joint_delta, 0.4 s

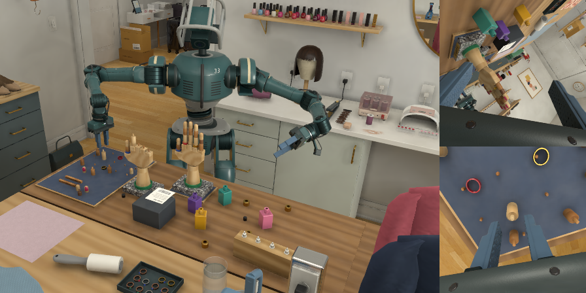R joints 105 109 -113 127 -99 85 -32, 263 -448 91, 0 0 -100, 78 -62 0, 31. L joints 53 66 -50 80 138 -62 -123, 545 304 212, 37 -85 -38, 72 0 70, 100. Torso joints 438. Base. Camera 2016 -13 960, -89 5 -45, 4 100 3

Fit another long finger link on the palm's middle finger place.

R471487454486467433507500 L502500500500500499502500 T499 B500500500
